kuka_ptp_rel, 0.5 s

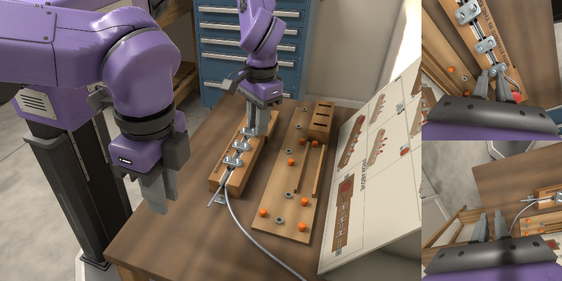R joints 160 53 25 121 -34 -87 68, 418 -277 143, -1 0 -100, 1 100 0, 18. L joints 134 11 41 105 -30 -61 129, 453 56 59, 0 0 -100, -81 58 0, 20. Torso joints 706. Base. Camera 623 -520 472, -36 71 -60, 91 42 -5

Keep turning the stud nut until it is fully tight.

R: PTP_REL {A1 0.03, A2 0.08, A3 -0.06, A4 0.02, A5 -0.06, A6 0.00, A7 -0.02}
L: PTP_REL {A1 -7.28, A2 5.62, A3 7.82, A4 -1.71, A5 -8.18, A6 -8.08, A7 -30.99}
L: GRIP(0.2)
